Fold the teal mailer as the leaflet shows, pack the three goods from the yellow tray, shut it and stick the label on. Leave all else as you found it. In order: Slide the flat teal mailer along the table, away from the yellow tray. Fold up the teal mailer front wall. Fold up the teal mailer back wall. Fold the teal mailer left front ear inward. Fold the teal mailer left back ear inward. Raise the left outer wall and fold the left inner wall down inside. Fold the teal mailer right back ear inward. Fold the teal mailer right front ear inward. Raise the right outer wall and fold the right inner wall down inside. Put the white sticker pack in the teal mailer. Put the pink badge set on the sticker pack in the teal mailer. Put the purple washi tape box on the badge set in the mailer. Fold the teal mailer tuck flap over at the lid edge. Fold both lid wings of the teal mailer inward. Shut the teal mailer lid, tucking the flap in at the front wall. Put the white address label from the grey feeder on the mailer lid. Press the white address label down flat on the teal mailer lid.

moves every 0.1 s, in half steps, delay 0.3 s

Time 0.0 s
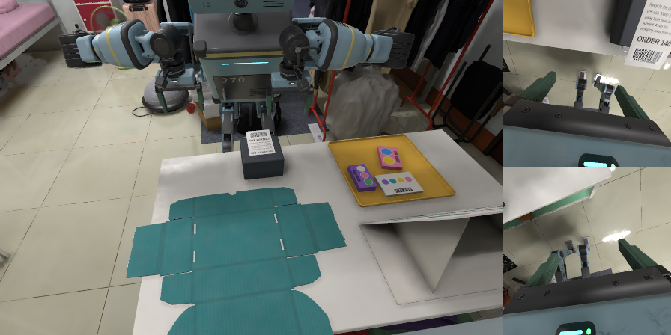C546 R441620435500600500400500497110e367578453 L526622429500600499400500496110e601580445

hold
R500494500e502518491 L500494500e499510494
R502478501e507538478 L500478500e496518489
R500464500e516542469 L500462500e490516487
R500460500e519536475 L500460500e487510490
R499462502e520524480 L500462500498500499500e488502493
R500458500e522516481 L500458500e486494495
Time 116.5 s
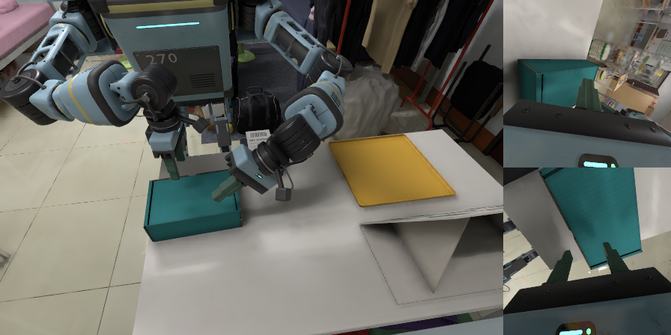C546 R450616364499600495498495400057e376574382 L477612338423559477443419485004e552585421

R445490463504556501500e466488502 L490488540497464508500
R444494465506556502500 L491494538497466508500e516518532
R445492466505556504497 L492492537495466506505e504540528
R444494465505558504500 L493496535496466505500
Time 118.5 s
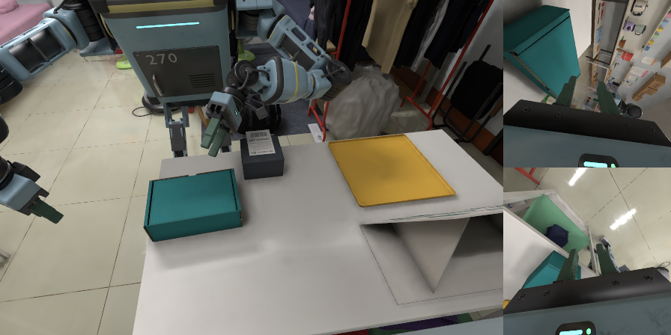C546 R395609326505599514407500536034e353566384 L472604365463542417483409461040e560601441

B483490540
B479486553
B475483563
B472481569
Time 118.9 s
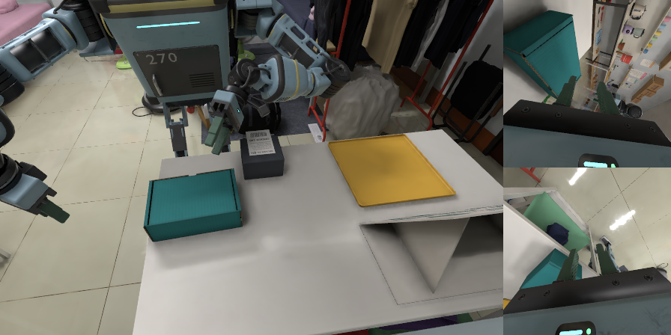C546 R400609326504599514405500532034e355566383 L475604368466542416484409461040e560601448

B471481571
B471481572
B473481570
B475483564
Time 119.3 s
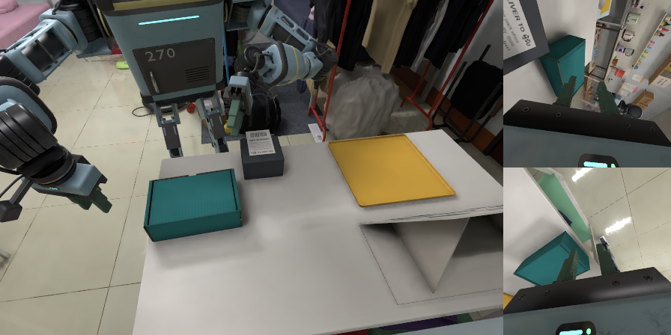C546 R421609332502599514401500515034e367566379 L487604387482542411492409459040e557601480

L500500497 B479486554
B483489543
B488493529
B494497515
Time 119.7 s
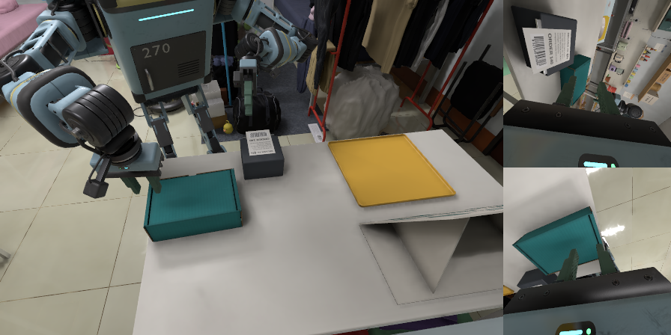C546 R444609343499599514400500493034e381566378 L496604411501542409501409458040e545601517

hold
hold
hold
hold
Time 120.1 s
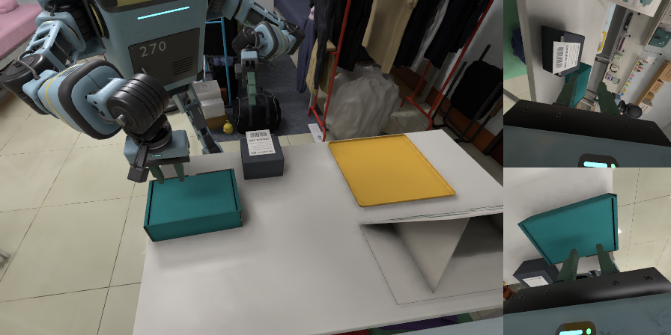C546 R453608350497599514401500484034e388566378 L499604422510542410505409458040e538601532

L499504502
L505532506493500500500
L511562508486498499500
L511574508481498498500
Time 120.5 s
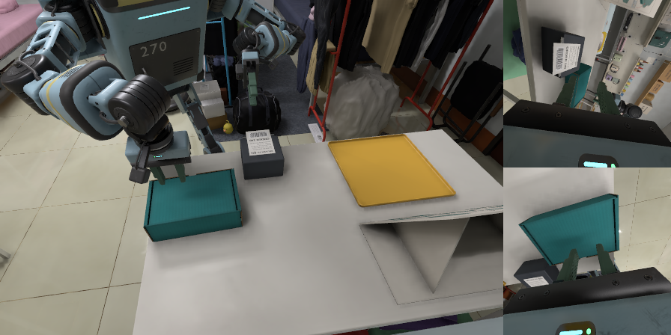C546 R453609349497599514401500484034e388566378 L500604421510542410505409458040e538601532

L506570502477498497500
L502560491472500497500
L500550480472500497500e424576530
L505532471477500497500e420572512
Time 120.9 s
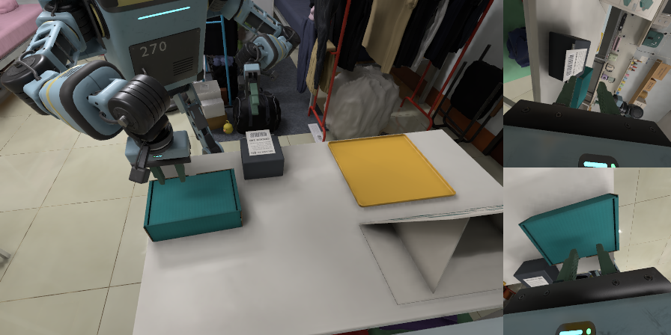C546 R453609349497599514401500484034e388566378 L501615423511534407504406466040e533608540

L505522466482500497494e431558495
L506512469487498498500
L504508475493498500500
L501502486496500499500
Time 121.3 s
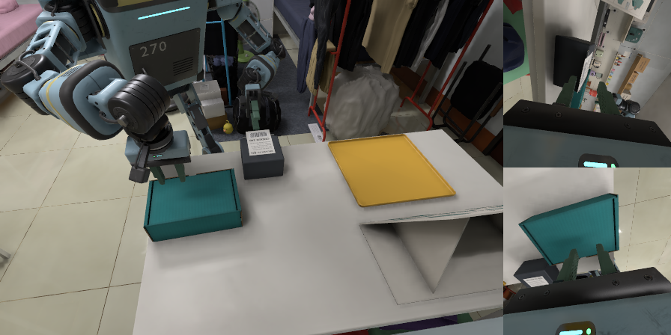C546 R453609349497599514401500484034e387566378 L502626419511516402502401484040e519622547

L501500496
hold
L500500500500500500466
hold
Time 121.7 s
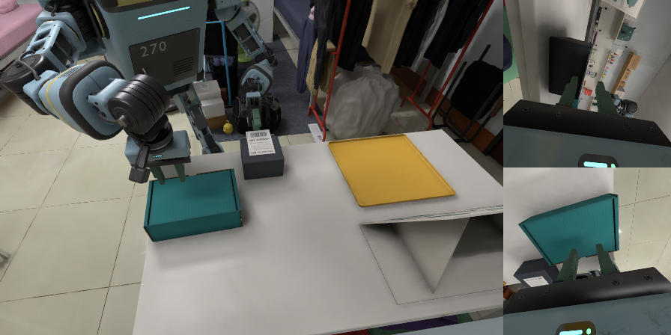C546 R453609349497599514401500484034e388566378 L502628413511509401500400491034e511628544

L500500500
hold
L500496500
L500486507
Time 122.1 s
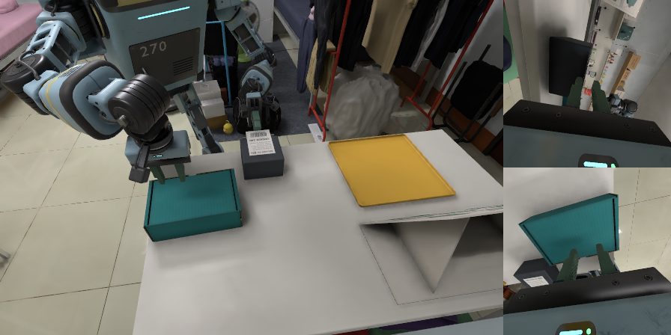C546 R453609349497599514401500484034e388566378 L502628414511509401500400491011e511628544

L498472513
L498450519
L498438516e537472501
L498458509
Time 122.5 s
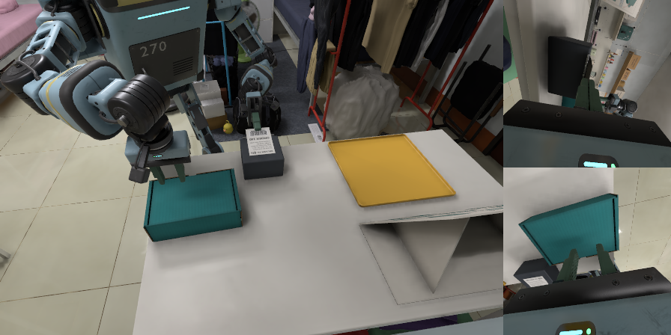C546 R453609349497599514401500484034e388566378 L502627414511509401500400491000e512628544

L499486504
L500498500
hold
hold
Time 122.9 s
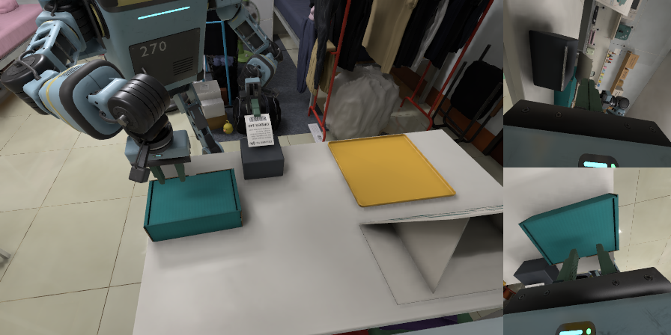C546 R453609349497599514401500484034e388566378 L502616417511509401500400491000e518623545

hold
hold
L501500498
hold
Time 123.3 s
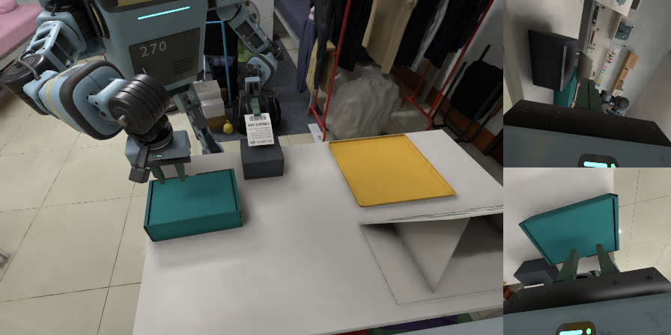C546 R453609349497599514401500484034e388566378 L502616417511509401500400491000e518623545

hold
hold
L456502472500498500500
L412504443500496500500e439548421
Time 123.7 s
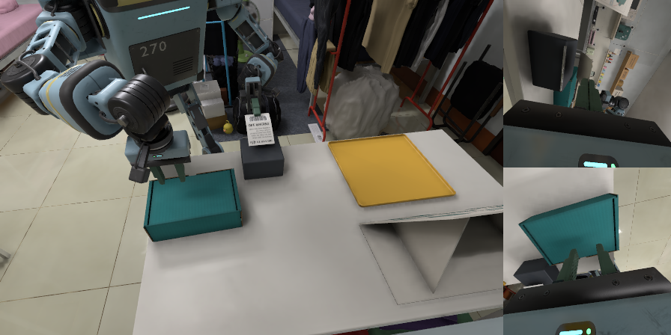C546 R453609349497599514401500484034e388566378 L502616417511509401500400491000e518623545

L393504426500496500500e422550401
L395502420500496500500e416540399
L403500416502496501500e412528398
L409498411e415514400
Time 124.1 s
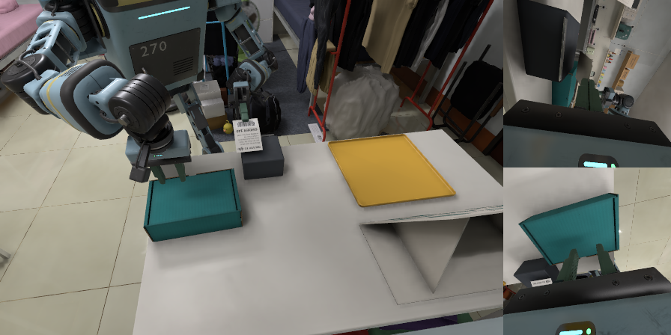C546 R453609349497599514401500484034e388566378 L490617409513508401501400492000e512629536

L419500408500498500500e420500407
L429502408500496500500e425490410
L437502407e430480414
L443504409e435474420
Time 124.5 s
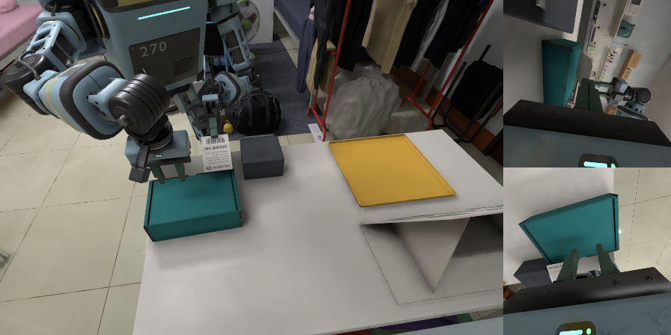C546 R453609349497599514401500484034e388566378 L469617390515509402501400491000e493635514

L458502420500498500500e446470432
L472504438e462472448
L485502461
L493502480
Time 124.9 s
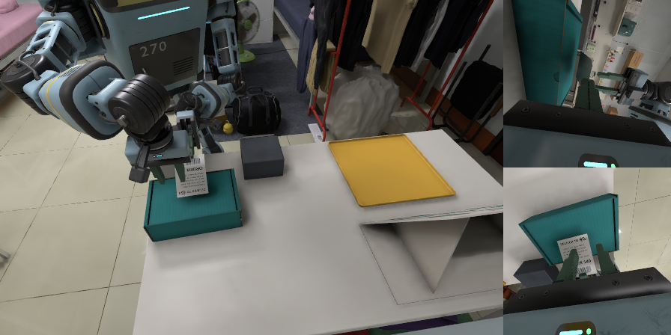C546 R453609349497599514401500484034e388566378 L456617370517509402501400492000e477631495

L499502492
hold
hold
hold
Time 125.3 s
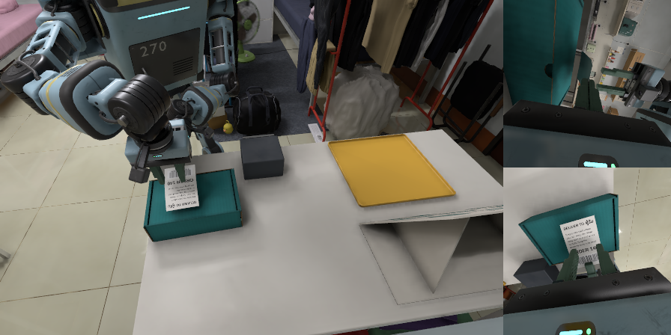C546 R453609349497599514401500484034e388566378 L452617362518509402501400491000e470627487

hold
R508512483500498500500 L500524503
R514524468 L501546506500502500500
R515534466500496500500 L502546504
